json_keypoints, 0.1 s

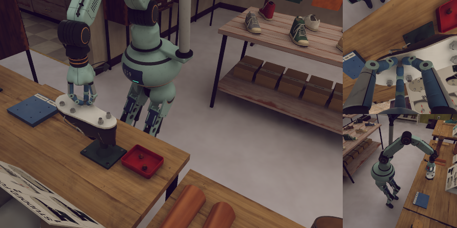R 491 203 971, 0 0 -100, 75 66 0, 12, tips 0 -14 146, 12 7 146, -12 8 146. Base. Camera 946 927 1561, -64 -47 -61, -63 77 6
{"arm": {"points": [491.8, 203.2, 1091.2, 479.2, 192.4, 971.3, 503.3, 213.7, 971.1], "thumb": [0.0, -14.2, 146.1], "index": [12.2, 7.0, 146.0], "middle": [-11.9, 7.5, 146.0]}, "base": [0.0, 0.0, 0.000]}

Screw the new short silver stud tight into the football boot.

{"arm": {"points": [491.8, 203.0, 1091.2, 481.4, 201.1, 971.3, 501.1, 205.1, 971.2], "thumb": [0.0, -7.3, 142.8], "index": [1.3, 1.8, 140.1], "middle": [-2.1, 0.5, 140.1]}, "base": [0.1, 0.1, 0.000]}
